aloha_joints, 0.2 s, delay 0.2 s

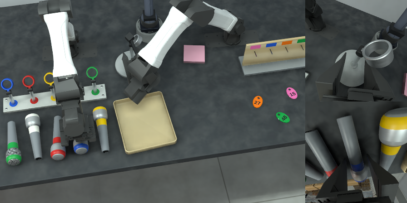R joints 5 24 97 49 90 0, 427 -265 23, 17 2 -98, -9 100 0, 55. L joints 53 45 81 81 37 58, 148 -77 76, -80 -27 -54, -32 95 0, 50. Camera 1283 -84 1438, -56 4 -83, 9 100 -2
[0.922, 0.780, 1.415, 1.408, 0.653, 1.012, 0.67, 0.094, 0.421, 1.690, 0.854, 1.569, 0.003, 0.73]

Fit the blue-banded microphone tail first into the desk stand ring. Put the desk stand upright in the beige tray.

[0.931, 0.784, 1.412, 1.410, 0.655, 1.011, 0.67, 0.094, 0.422, 1.690, 0.854, 1.569, 0.001, 0.65]
